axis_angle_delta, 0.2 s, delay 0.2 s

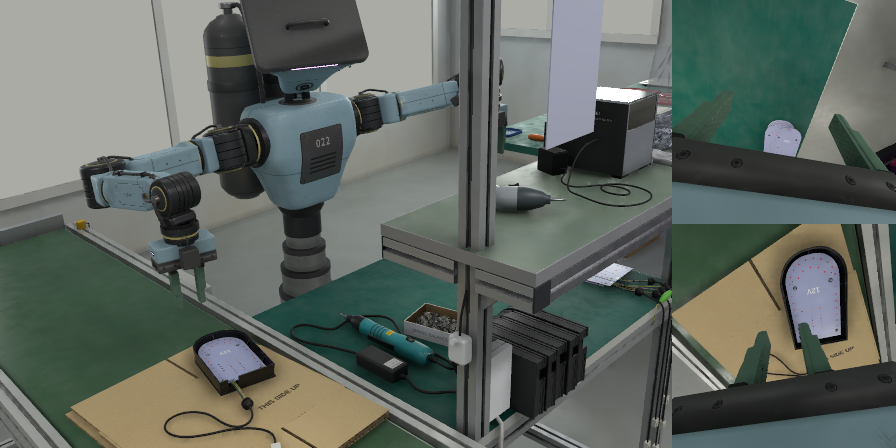R 358 -563 173, 1 0 -100, 21 98 0, 33. L 385 311 261, 0 0 -100, 0 100 0, 110. Camera 1454 -1143 772, -70 61 -36, 67 74 -5

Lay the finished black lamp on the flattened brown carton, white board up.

right position: -0.7 0.2 1.5; rotation: 0.32 0.94 -0.13 0.2
left position: 0.0 0.0 0.0
